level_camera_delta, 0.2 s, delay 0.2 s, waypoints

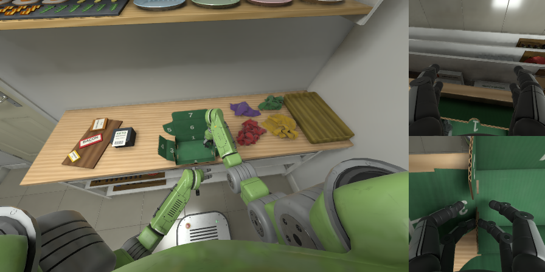R 49 750 455, 0 100 1, -99 0 -13, 44, tips 18 -30 146, 18 30 147, -18 7 144, -18 -7 144. L -38 801 267, 7 92 38, -99 12 -12, 126, tips 18 74 147, 18 -74 147, -18 -74 146, -18 74 147. Base. Camera 1659, 0 83 56, 100 0 0

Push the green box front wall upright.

R500502500500499500501t500500500i500500500m500489495r500512495 L498475530500500500500t500499501i500500500m500500500r500500500 B500500500
